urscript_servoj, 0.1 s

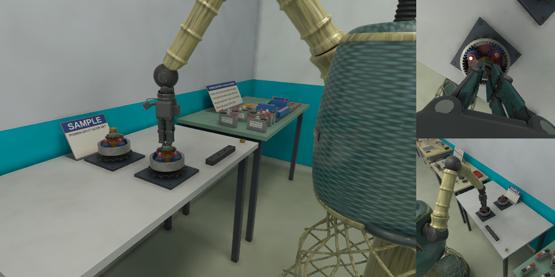R joints 143 -4 4 112 1 -31 5, 695 -161 152, 1 0 -100, -1 -100 0, 15. Torso joints 633. Base. Camera 386 744 483, 15 -93 -33, -98 -17 3
servoj([2.5018, -0.0743, 0.0683, 1.9472, 0.0245, -0.5401, 0.0849])
rq_move(221)
set_torso([0.633])
set_base([0.000, 0.000, 0.0000])

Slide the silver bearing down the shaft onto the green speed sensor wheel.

servoj([2.5322, -0.0687, 0.0669, 1.9489, 0.0223, -0.5675, 0.0820])
set_torso([0.634])
set_base([0.000, 0.000, -0.0005])
